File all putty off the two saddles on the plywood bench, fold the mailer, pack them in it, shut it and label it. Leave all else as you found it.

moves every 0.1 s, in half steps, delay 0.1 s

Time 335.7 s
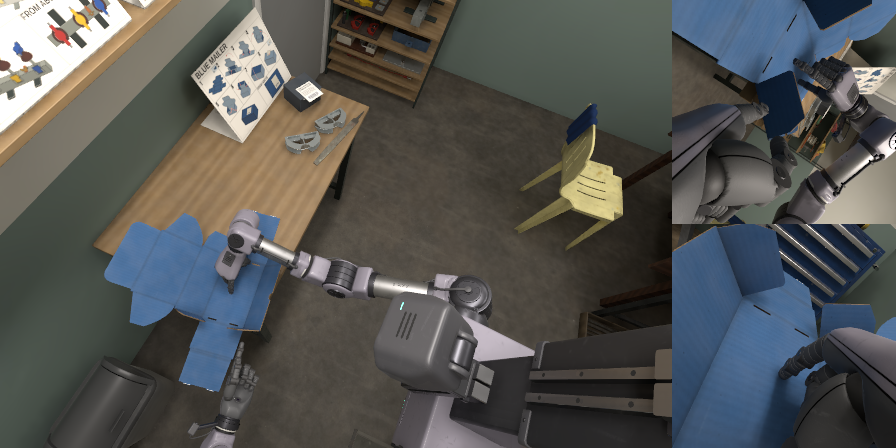C564 R450776327499600498453498412068t515488623i525598626m505544574r489540566l473538560e530735316 L471750258545439565511432428000t533422596i530357598m505460564r489462558l473464555e521773167

L549574474524494526500
L531574476523490529500
L514574478521490530500
L499570480518488529500
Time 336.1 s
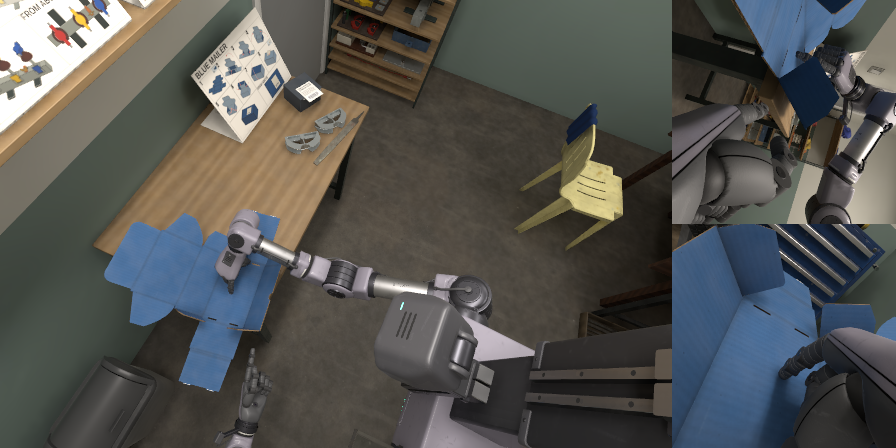C564 R450776327499600498453498412068t515488623i525598626m505544574r489540566l473538560e530735316 L480766253555438556528450418000t533422596i530357598m505460564r489462558l473464555e533776163

L488568484518486529500
L480568485518486531500
L475560490515486531500
L471556494515484531500
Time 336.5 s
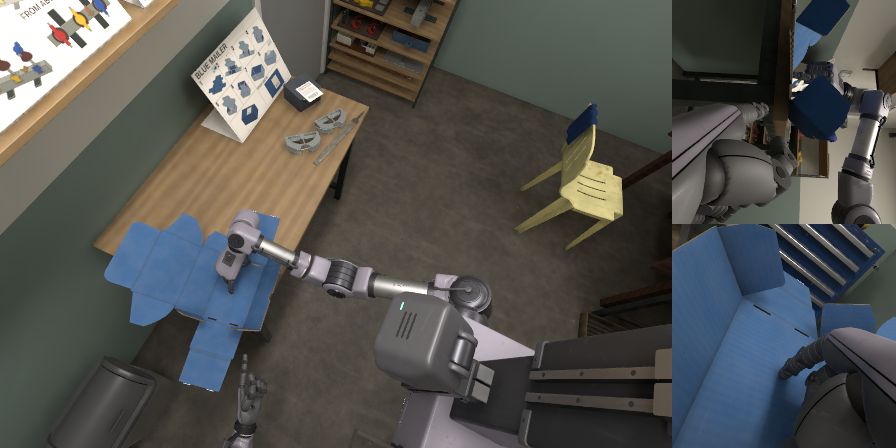C564 R450776327499600498453498412068t515488623i525598626m505544574r489540566l473538560e530735315 L476781249563444554546470416000t533422596i530357598m505460564r489462558l473464555e531778169

L467550496515484531500
L465542501514484529500
Rt499504501 L463534507515484531500
L465524510517484530500
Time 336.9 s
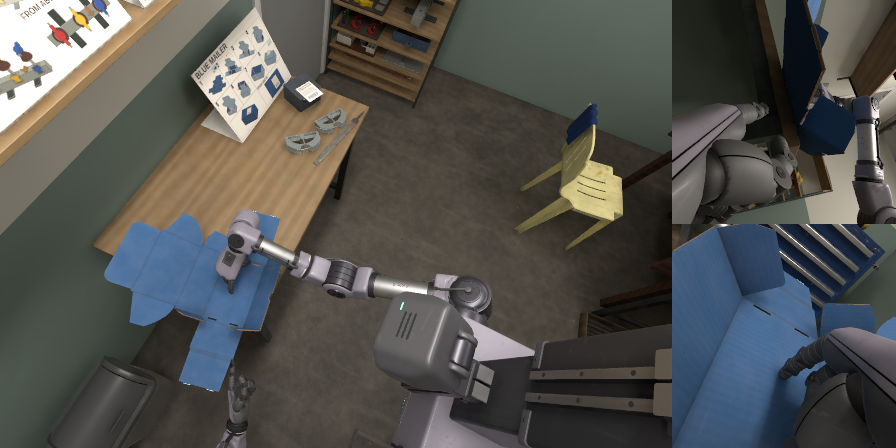C564 R450776327499600498453498412068t515488623i525598626m505544574r489540566l473538560e530735315 L468792249568452556560492421000t533422596i530357598m505460564r489462558l473464555e521776179

L467510514517484530500
L470498521516486528500
L483486537510492515500
L493478550503498505500
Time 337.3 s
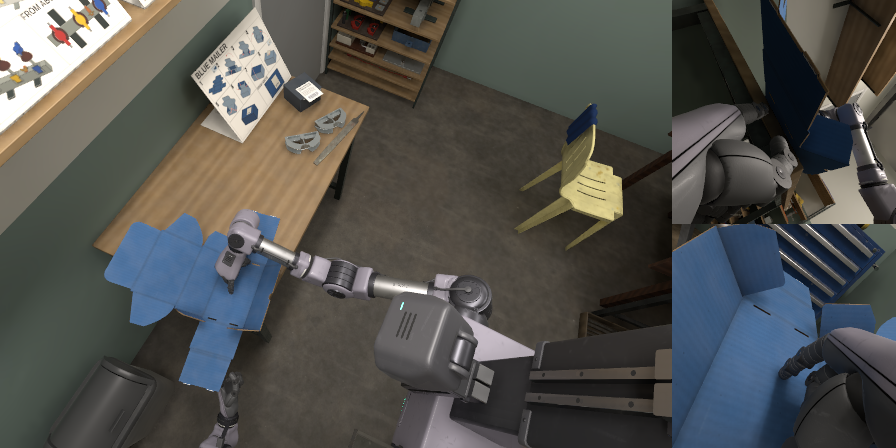C564 R450776326499600498453498412068t515488623i525598626m505544574r489540566l473538560e530735315 L461793254570459558568515428000t533422596i530357598m505460564r489462558l473464555e506769192

L504488531
L503498510
hold
hold
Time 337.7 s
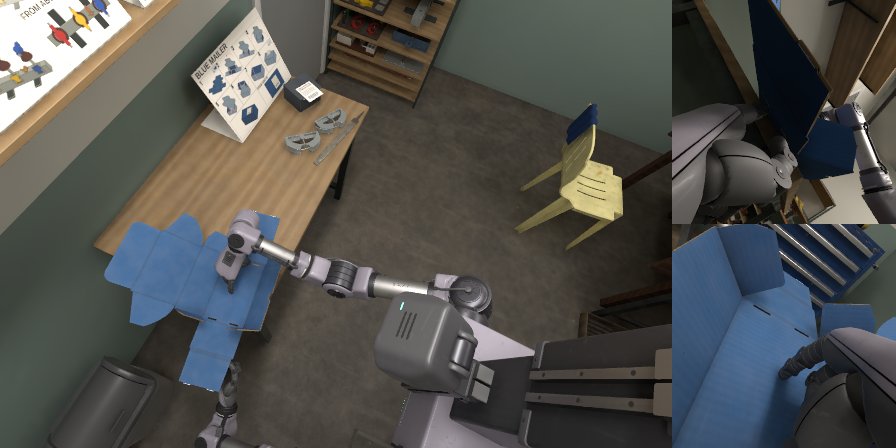C564 R450776326499600498453497412068t515488623i525598626m505544574r489540566l473538560e530735315 L461791260571460558568516428000t533422596i530357598m505460564r489462558l473464555e505769195

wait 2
L501476493496500500500
L499448489492500502500
L503438492490500503500
L504438505490500503500i501495494
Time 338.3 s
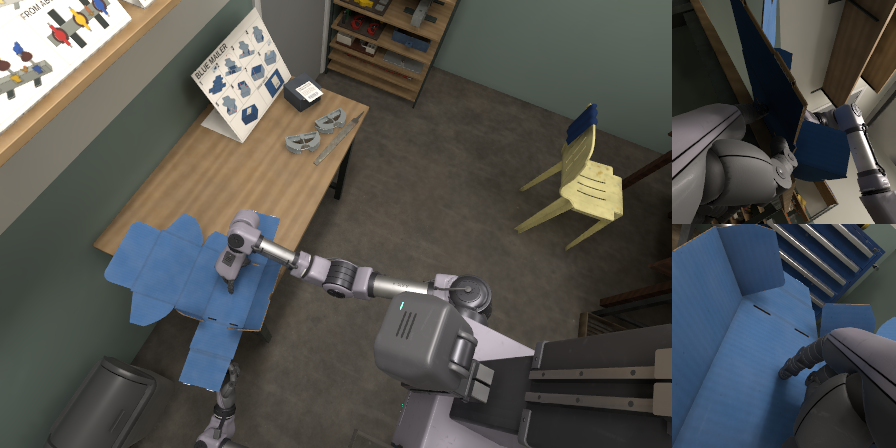C564 R450776326499600498453498412068t515488623i525598626m505544574r489540566l473538560e530735315 L460785259571463559568514428000t533422596i530357598m505460564r489462558l473464555e511772189

L506440517490500503500
L508442525490500503500i501495493
L510448535489500501500i501496493
L511456541490502498500i501496493
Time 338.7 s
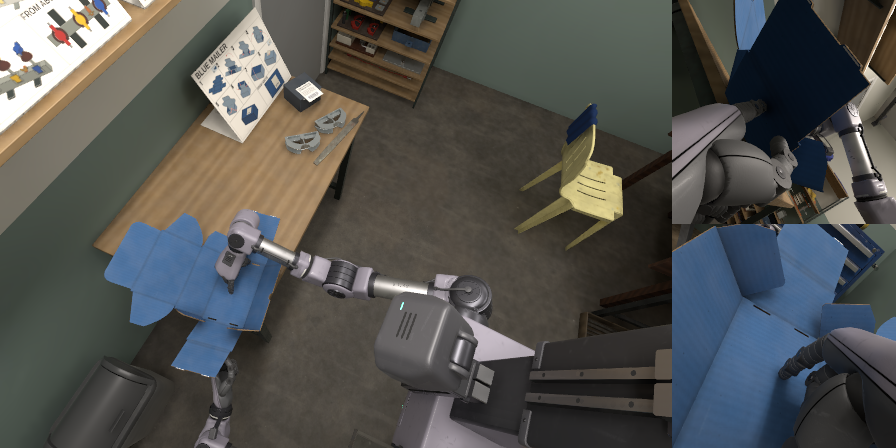C564 R450776326499600498453497412068t515488623i525598626m505544574r489540566l473538560e530735316 L461772262572469562567509426000t533422596i531354594m505460564r489462558l473464555e517775184

L511464550488504497500i501496493
L511474555486504498500
L515488557485504496500i501496493
L513498549488504497500
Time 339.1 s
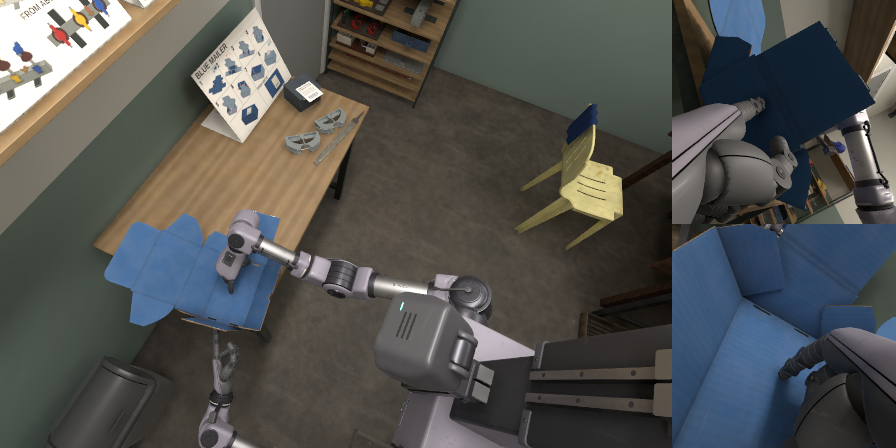C564 R450776326499600498453497412068t515488623i525598626m505544574r489540566l473538560e530735316 L463764273573474563565501424001t533422596i531352591m505460564r489462558l473464555e519777189

L504502507500500500500i501496493
L494504456510498502500
L494510429508498503500
L498514428504498500500i500499498
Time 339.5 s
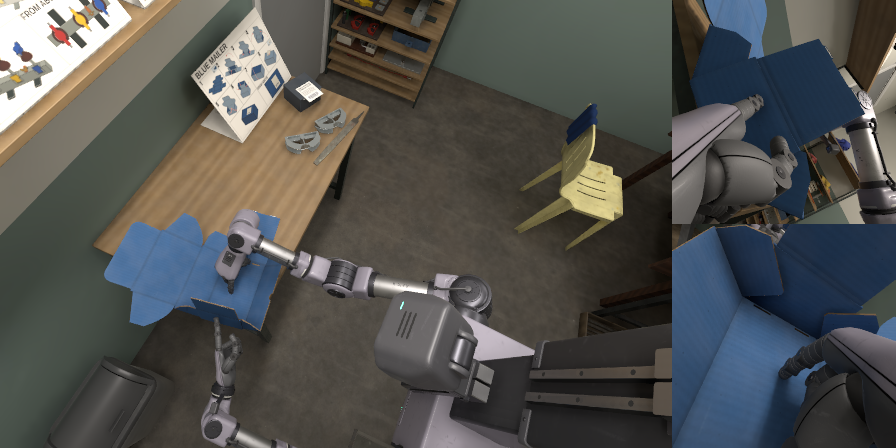C564 R450776327499600498453498412068t515488623i525598626m505544574r489540566l473538560e530735315 L464764274573474563565500424002t533422596i531350587m505460564r489462558l473464555e519777190

L502516432i500501502
L502518430i500503505
L502516430500502500500i499504506
L502514435i499504506
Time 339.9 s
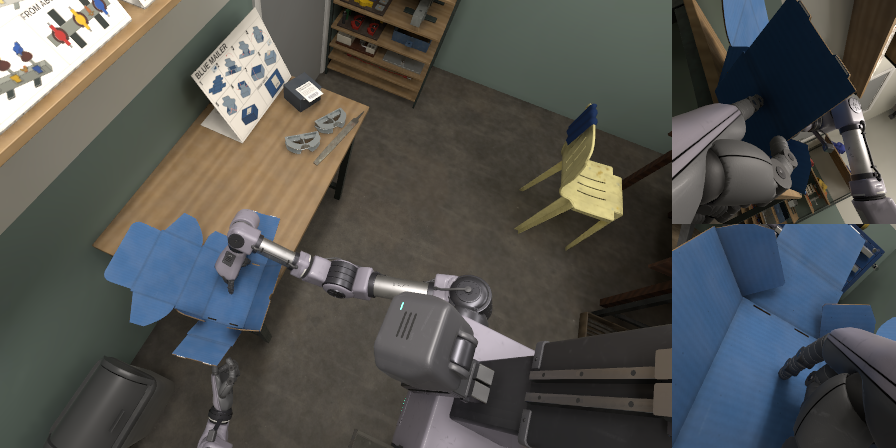C564 R450776326499600498453497412068t515488623i525598626m505544574r489540566l473538560e530735316 L463767259572473564566501425001t533422596i531351589m505460564r489462558l473464555e519775176

L502510459i500503504
Li500503503
hold
Li500501501
